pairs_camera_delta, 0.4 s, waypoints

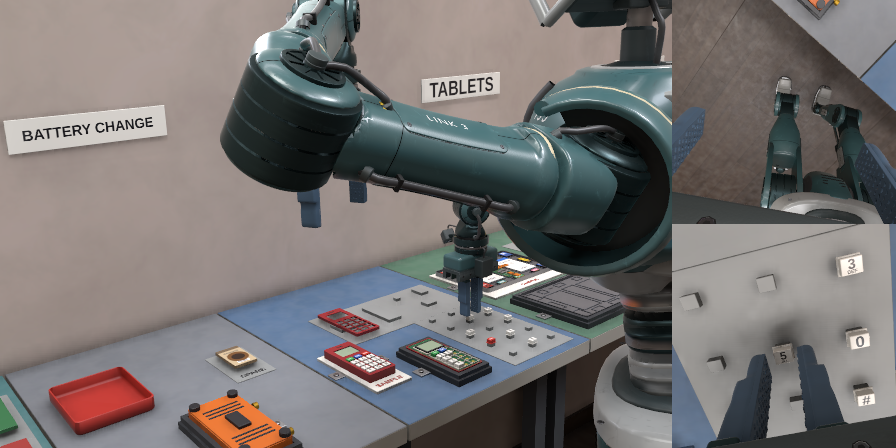R 272 170 1450, 4 97 25, 80 -18 58, 21. L 0 -23 831, 5 96 26, 45 -25 86, 110. Base. Camera 1401, -4 -97 -26

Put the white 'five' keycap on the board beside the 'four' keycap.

R: position x=+0 y=+7 z=+1 | base forward=+0 left=+0 turn_left=+0.0
